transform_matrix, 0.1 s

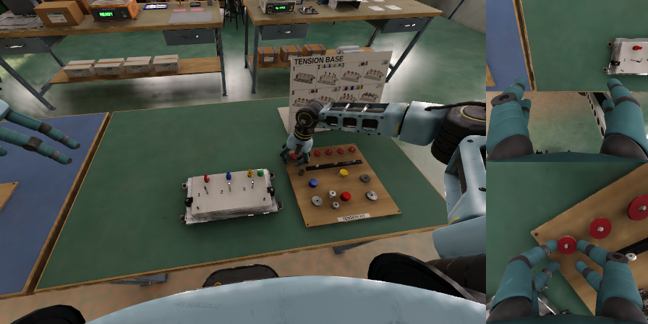R 504 -257 17, 0 0 -100, -47 -88 0, 25, tips 19 -20 131, 19 21 131, -19 20 131, -19 -20 131. L 378 362 311, 0 0 -100, 0 -100 0, 112, tips 19 66 131, 19 -66 131, -19 -66 131, -19 66 131. Base. Camera 126 -9 571, 57 -8 -82, -13 -99 0
right matrix: 0.881 -0.473 0.000 0.504 -0.473 -0.881 0.004 -0.257 -0.002 -0.004 -1.000 0.017; gripper: 0.025; thumb: 0.019 -0.020 0.131; index: 0.019 0.021 0.131; middle: -0.019 0.020 0.131; ring: -0.019 -0.020 0.131
left matrix: 1.000 0.000 -0.002 0.378 0.000 -1.000 0.000 0.362 -0.002 0.000 -1.000 0.311; gripper: 0.112; thumb: 0.019 0.066 0.131; index: 0.019 -0.066 0.131; middle: -0.019 -0.066 0.131; ring: -0.019 0.066 0.131
base: 0.000 0.000 0.000

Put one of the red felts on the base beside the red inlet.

right matrix: 0.881 -0.473 0.000 0.503 -0.473 -0.881 0.004 -0.257 -0.002 -0.004 -1.000 0.017; gripper: 0.007; thumb: 0.019 -0.013 0.129; index: 0.019 0.011 0.128; middle: -0.019 0.010 0.128; ring: -0.019 -0.009 0.128
